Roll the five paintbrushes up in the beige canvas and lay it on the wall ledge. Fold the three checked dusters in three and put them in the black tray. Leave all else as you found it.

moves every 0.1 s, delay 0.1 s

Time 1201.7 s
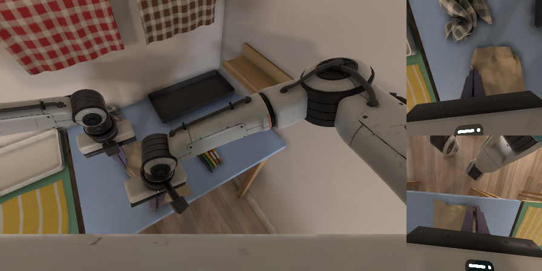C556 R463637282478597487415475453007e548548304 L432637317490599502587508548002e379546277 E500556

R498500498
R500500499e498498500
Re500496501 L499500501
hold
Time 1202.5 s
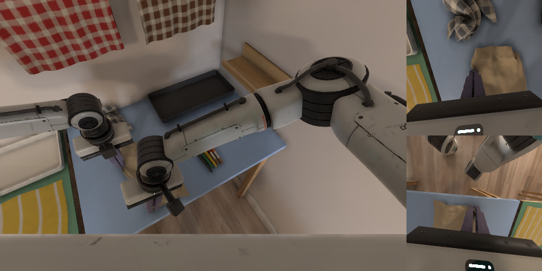C556 R462637281478597488415474453007e547547304 L431637316490599502587508548002e378546276 E500556

R502489500 L503485503
R502486500 L504482504
R502485501 L504480504500500500500e500488503
R501485501 L505478504e500488503
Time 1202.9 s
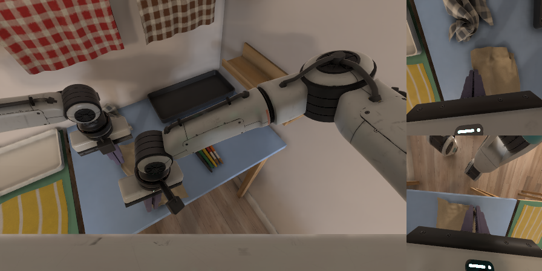C556 R462633282478597488415474453007e548545304 L432631317490599502587508548002e378544276 E500556

R501485501499500500500 L505478503
R501484500 L504479503499500499500
R499483500499501501500 L502478502
R496484498 L500479500
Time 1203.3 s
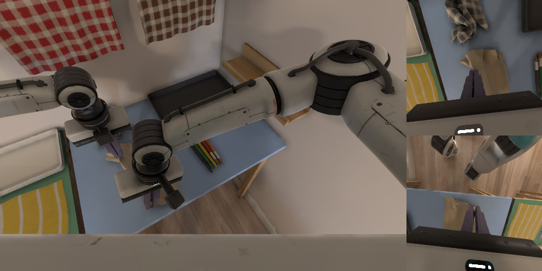C556 R463626282477597487415474453007e549541305 L434622319491600502588507548002e378540277 E500556

R493484496499500501500 L498479499
R491483495499499502500 L496479497
R491482495499500503500 L495479496
R491482495499500503500 L494479496
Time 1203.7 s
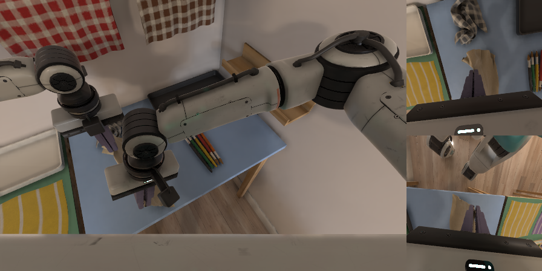C556 R460619280475596485416471454007e549539305 L433613318491600502587507548002e377537276 E500556

R490483495498500502500 L494479496
R489485494498500502500 L493481496
R488487493498500503500e496493500 L491484496
R487490492498500504500e494496499 L490488494e494493489
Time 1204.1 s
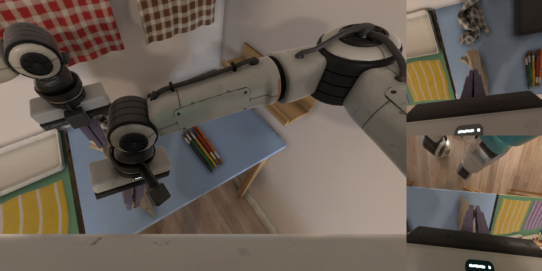C556 R456611278472594483417467455007e547537305 L430604316491600502588507548002e374534272 E500556

R485493491498500504500 L489492494
R483496491498500504500 L488496493
R483500491498500504500 L487499492
R485501491498500504500 L487500493
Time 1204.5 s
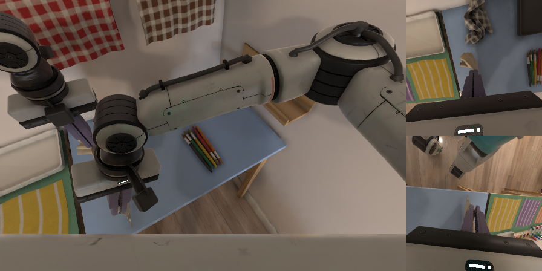C555 R449608274467592481419461456007e544537305 L425600314491600501587507548002e371532267 E500556

R487503492498500503500 L489503494
R490508495499500502500 L492508495
R494513497 L495513497
R498515499 L499516499
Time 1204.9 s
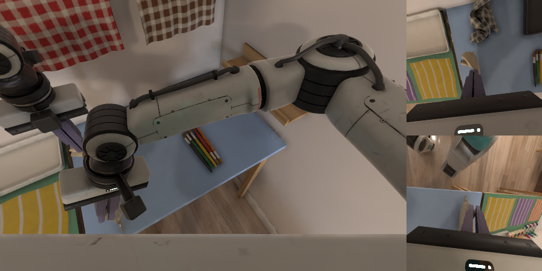C556 R443610271463590478421457457007e541540304 L420601311491600501587507548002e368532262 E500556

R501516501 L502518501
R505516503501500499500 L506518504501500499500
R508515504502500497500 L510516506501500498500
R511514506502500496500 L512515507501500498500
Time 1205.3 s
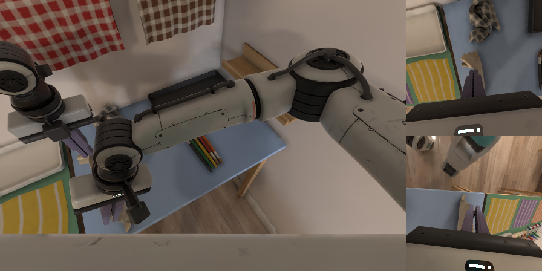C556 R444617271463590479421457457007e541544303 L421609311492600501588507548002e369535263 E500556

R512513507502500496500 L513515508
R512512507502500496500 L514515508501500499500
R511511506502500496500 L514514508502500499500
R511509506503500496500 L514513508501500498500
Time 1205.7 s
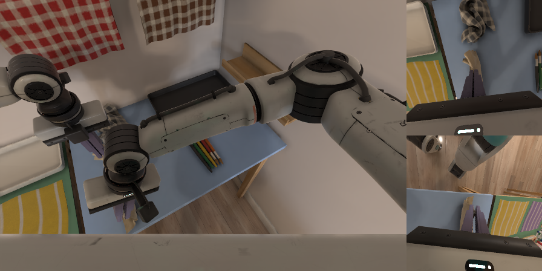C556 R449623274468593481418463455007e542544303 L427616315494600502588505548002e372538268 E500556

R511509506503500496500e500494501 L514513508
R511510506502500496500 L514513508501500499500
R510510506502500496500 L513513508e509504512
R511510506502500496500 L513513508501500499500e509502512
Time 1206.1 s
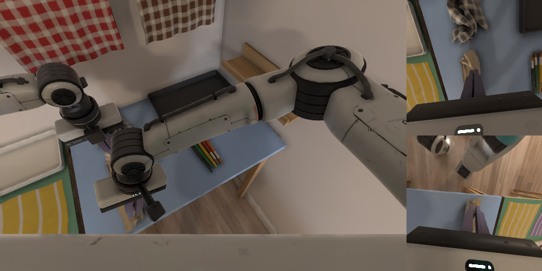C556 R453627277474595485416470454007e542543304 L433622318495600503588502548002e375540274 E500556

R511509506502500496500 L514513508e509506511
R511509507503500495500 L514513508501500499500e510507511
R511509507503500495500 L514513509
R512509507503500495500 L515513509
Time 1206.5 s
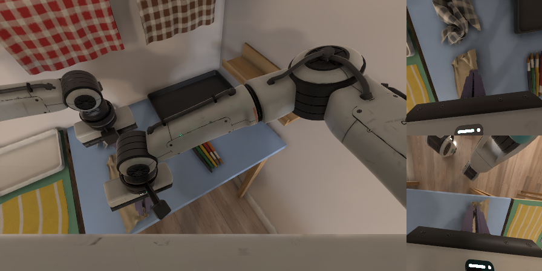C556 R458631279480597488415477453007e541543303 L439628322497600504588501548002e380543279 E500556

R513509507503500495500 L517513509
R513509507503500494500 L517513510
R512508507503500494500 L516513510
R511507506503500495500 L515512509
